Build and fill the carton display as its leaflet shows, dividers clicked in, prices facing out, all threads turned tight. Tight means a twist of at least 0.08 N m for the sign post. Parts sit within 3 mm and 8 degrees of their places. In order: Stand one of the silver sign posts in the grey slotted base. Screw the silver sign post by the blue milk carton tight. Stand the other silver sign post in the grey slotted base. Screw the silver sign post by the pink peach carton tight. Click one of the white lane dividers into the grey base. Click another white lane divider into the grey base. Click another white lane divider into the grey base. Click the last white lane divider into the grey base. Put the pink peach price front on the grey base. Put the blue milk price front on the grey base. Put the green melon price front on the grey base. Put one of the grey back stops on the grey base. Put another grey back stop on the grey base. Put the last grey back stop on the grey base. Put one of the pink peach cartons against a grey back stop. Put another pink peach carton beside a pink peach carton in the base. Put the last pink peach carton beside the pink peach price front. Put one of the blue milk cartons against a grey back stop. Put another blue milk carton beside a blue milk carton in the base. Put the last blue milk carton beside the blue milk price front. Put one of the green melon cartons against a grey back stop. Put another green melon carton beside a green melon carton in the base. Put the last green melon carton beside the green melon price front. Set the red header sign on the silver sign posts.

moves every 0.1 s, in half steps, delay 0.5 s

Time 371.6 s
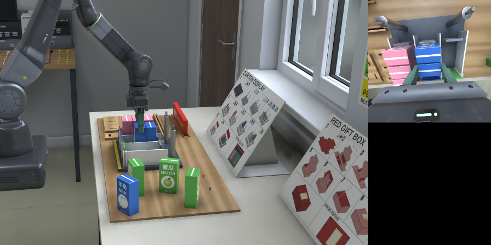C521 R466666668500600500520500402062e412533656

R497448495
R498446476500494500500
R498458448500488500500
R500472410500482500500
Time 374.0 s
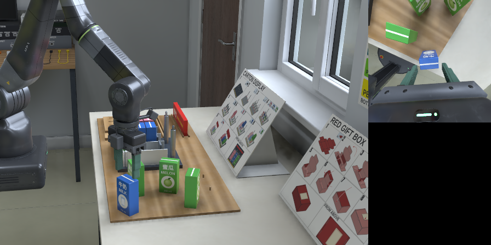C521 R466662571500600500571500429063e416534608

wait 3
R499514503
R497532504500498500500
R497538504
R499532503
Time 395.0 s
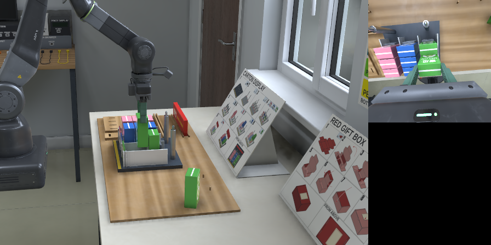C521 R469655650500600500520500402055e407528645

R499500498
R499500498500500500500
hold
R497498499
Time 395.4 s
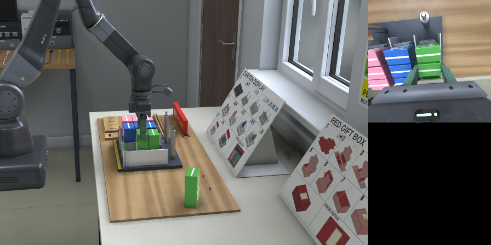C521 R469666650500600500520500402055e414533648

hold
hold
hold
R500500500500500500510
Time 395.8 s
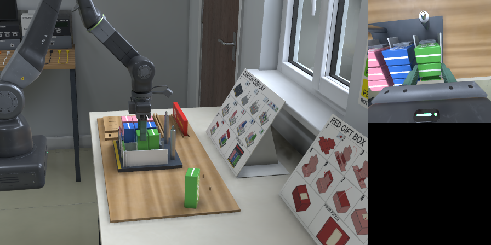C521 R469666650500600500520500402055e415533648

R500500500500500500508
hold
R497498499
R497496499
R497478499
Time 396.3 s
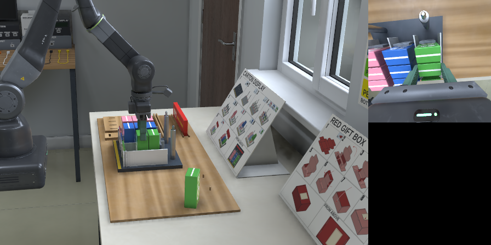C521 R469666650500600500520500402055e415533648

R499454498
R507446484500504500500
R520456466500508500500
R540472436500512500500
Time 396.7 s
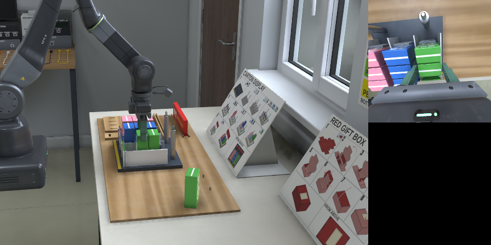C521 R469666650500600500520500402063e415533648

R557482409500516500500
R566490392500518500500
R570494387500520500500
R570496387499520498500
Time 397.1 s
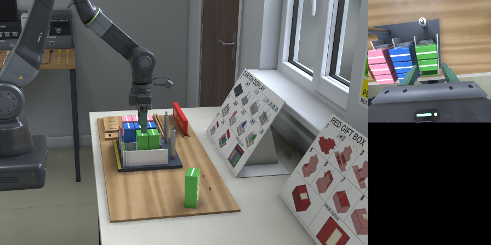C521 R471656647500600500518500402063e409529644

R571498389499520498500
R569500390497520499500
R568504388498520501500
R566512392500518500500
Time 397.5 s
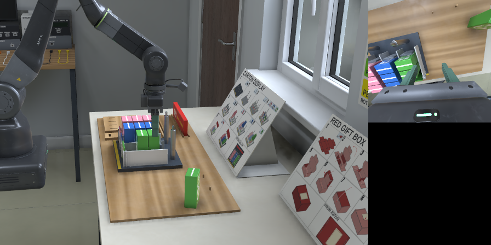C521 R485654625500600501505501400063e418533635

R562520399499516498500
R547530425
R528534457499504498500
R511524482
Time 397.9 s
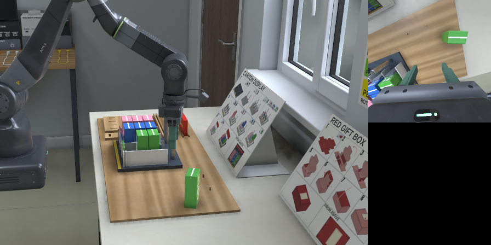C521 R501654601499600500490500401063e430541624

hold
hold
hold
hold
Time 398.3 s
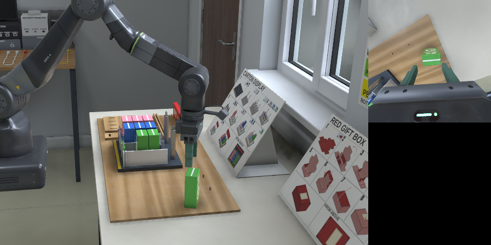C521 R511660585500600501482501402063e440551615

hold
hold
R497498504
hold
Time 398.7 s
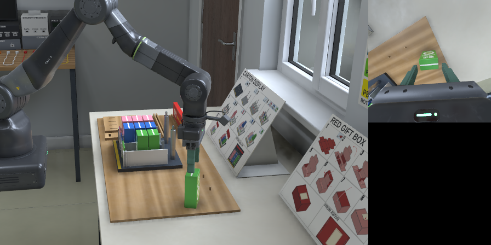C521 R512662584500600500482500402063e441552614

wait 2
R497514504500498500500
R497532504500496500500
R497540504
R498532501
R498516501
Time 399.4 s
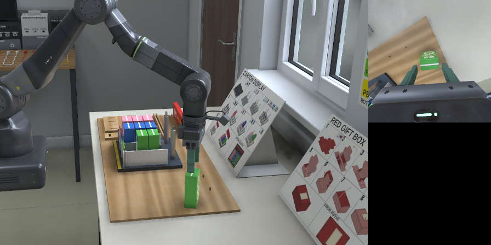C521 R512662584500600500482500402063e440552614

R498504501
hold
hold
R498498501500500500482
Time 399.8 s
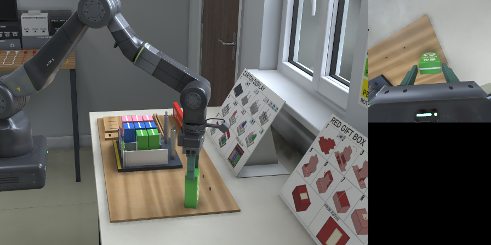C521 R512668585500600500483500401063e443554614

hold
hold
hold
hold
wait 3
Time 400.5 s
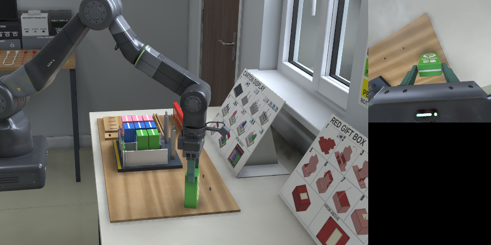C521 R512670585500600501483501401063e444555614

R497480502
R497460502
R495430503499496498500
R491408509499492498500
R480394525500488500500
R464396543500486500500
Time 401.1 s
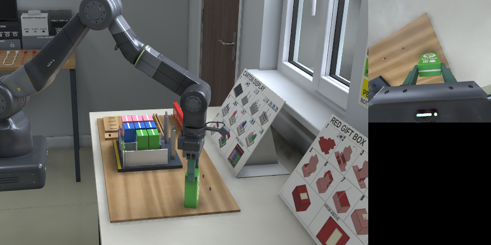C521 R512670585500600501483500401055e443555614

R447412564500484500500
R432434584500484500500
R423462596500486500500
R417482602501486502500
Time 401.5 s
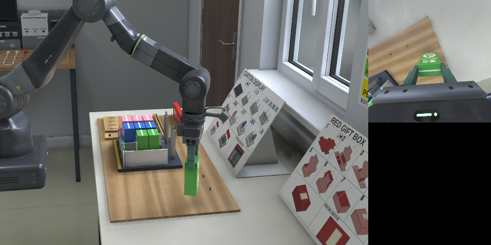C521 R511654586501600500487500401055e435546617

R415492603501484502500
R415496603500484500500
R415498603500484500500
R415498603501484502500
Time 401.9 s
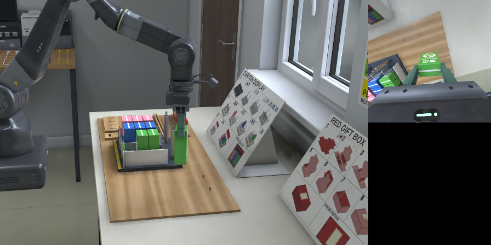C521 R499637601501600500499500400055e418533625

R417498602501486502500
R421498597500488500500
R436498577
R455500555
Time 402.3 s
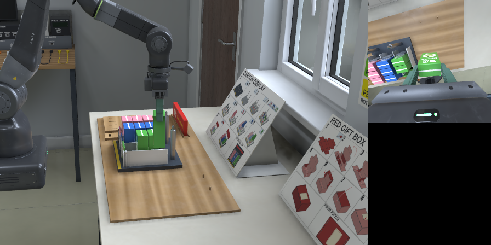C521 R481636623501600500510500401055e402525633

R479500528
R493498508
hold
hold
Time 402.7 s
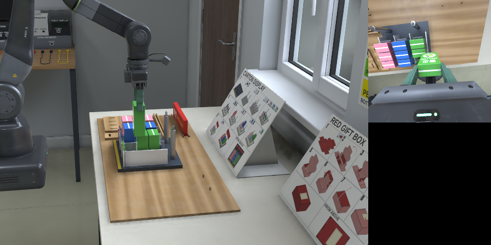C521 R464636643501600499520499402055e389521638

hold
hold
R499500498
R501500497
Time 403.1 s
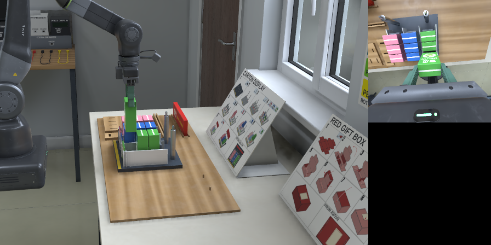C521 R460636649500600500520500402055e387521638

hold
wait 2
R497522499
R496550500
R498570501
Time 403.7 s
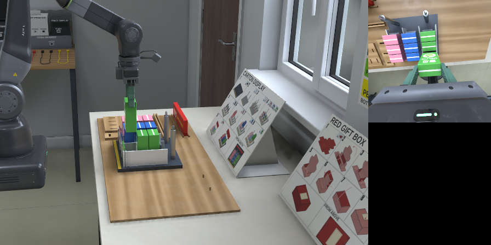C521 R460637648500600500520500402055e388521638

R498576501
R498578501
R498576501
R497566499
R499550498
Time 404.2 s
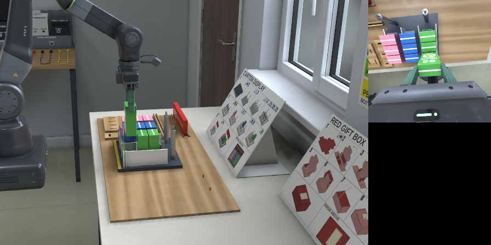C521 R460644648500600500520500402055e394523641

R499526498
R497506499
R497500499
hold
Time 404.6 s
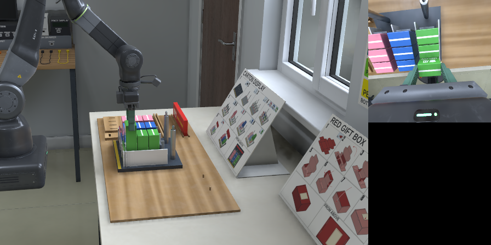C521 R460661649500600500520500402055e406528646

R497502499500498500510
R497502499500500500508
hold
hold
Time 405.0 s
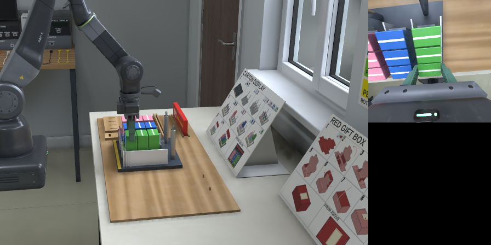C521 R460666649500600500520500402055e409530647

R499494498
R499470498
R499448503500496500500
R507446521500486500500
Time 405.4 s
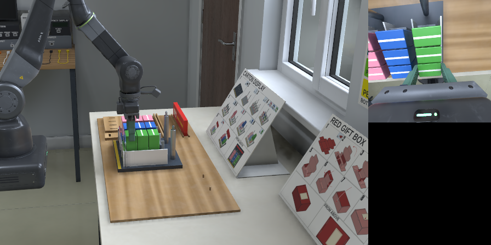C521 R460666649500600500520500402062e410530647

R518458545500474500500
R535474579500460500500
R548484606500448500500
R553492619500442500500
